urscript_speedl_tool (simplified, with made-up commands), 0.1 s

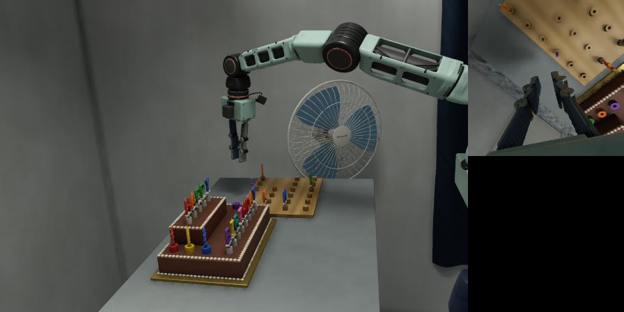R -17 381 1383, -7 99 10, 64 12 -76, 24. Base. Camera 539, -2 27 96, 100 8 0

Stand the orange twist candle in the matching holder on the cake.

speedl(in_tool([0.143, -0.074, 0.034, -0.04, -0.13, 0.73]), a=5)
rq_move(211)
set_base([0.000, 0.000, 0.00])
